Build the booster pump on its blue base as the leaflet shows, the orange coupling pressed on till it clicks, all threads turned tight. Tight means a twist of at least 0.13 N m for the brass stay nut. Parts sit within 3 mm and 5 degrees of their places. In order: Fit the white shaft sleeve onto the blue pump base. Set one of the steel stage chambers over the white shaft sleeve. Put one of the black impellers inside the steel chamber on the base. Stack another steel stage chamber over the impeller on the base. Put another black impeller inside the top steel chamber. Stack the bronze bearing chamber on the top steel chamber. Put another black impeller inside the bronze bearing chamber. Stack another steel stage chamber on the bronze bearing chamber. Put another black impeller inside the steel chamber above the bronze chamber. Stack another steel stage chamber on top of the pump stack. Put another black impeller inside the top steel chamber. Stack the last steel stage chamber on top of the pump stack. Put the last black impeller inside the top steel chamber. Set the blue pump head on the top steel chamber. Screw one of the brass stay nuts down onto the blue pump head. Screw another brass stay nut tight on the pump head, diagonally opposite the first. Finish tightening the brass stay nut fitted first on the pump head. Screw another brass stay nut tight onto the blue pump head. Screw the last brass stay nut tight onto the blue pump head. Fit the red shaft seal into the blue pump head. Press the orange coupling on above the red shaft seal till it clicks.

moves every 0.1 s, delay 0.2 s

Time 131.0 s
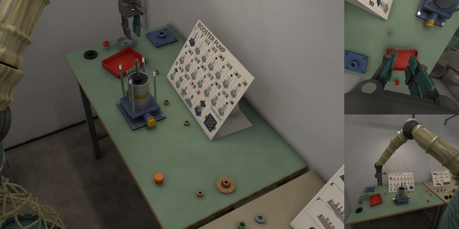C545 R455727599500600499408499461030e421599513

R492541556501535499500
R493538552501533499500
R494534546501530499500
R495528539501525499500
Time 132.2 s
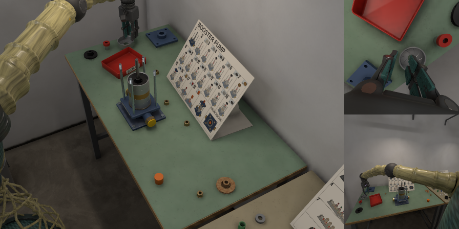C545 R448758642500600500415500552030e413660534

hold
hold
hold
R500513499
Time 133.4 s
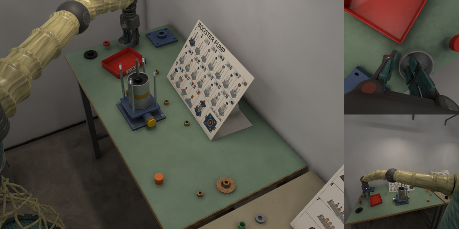C545 R448769642500600500414500551030e414671534

hold
hold
hold
hold
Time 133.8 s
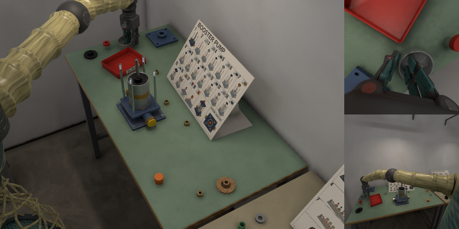C545 R448769642500600500414500551011e414672534

hold
R499497499
R499484498500499500500
R500469495500497500500
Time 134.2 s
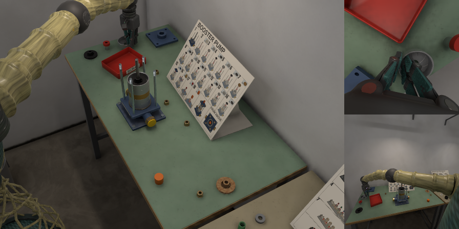C545 R448769642500600500414500551011e414671534

R501461487501491501500
R501463477501485501500
R501465468500479502500
R500466461499474502500
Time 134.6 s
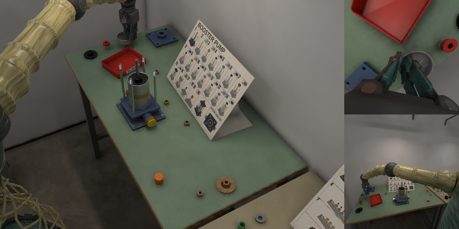C545 R448757638500600501410500543011e413647533

R500463455500469502500
R500459450500465503500
R501456447499464503500
R501457446498463503500
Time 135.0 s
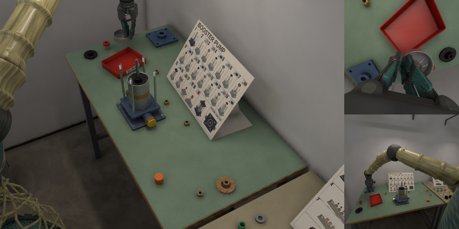C545 R449743621499600501400499503011e416616523

R501458446498463503500
R501459446498463503500
R501461444498463503500e520453455
R501464442498463502500e520457453
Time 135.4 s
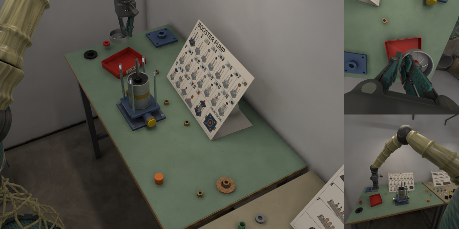C545 R449725598496600498413496451011e424591506

R501467441497463502500e522461451
R502470440497463502500e523466449
R502473439497463502500
R502476438497464501500
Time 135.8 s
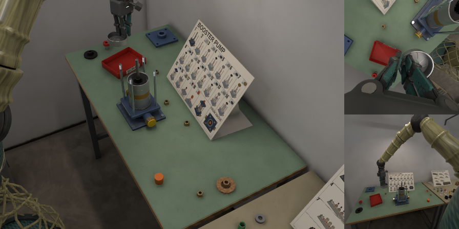C545 R449709570497600493458493410011e432573485

R502479442497466501500
R501482448497470501500
R502485456497475501500
R502488464498479500500
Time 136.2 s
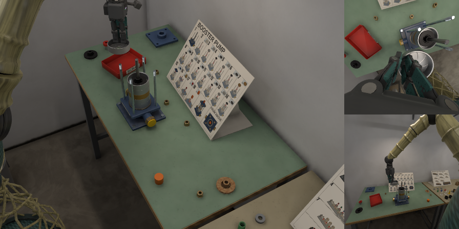C545 R450701548501600491501491400011e440562462

R502490473498484500500
R501493481498489500500
R501496491498494500500
hold
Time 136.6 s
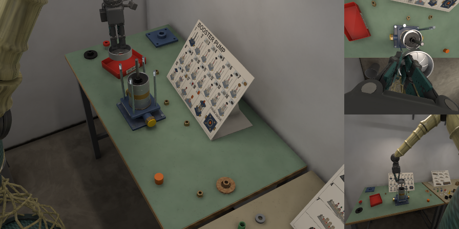C545 R450696534503599489529489405011e444559450

R500499500
hold
hold
hold
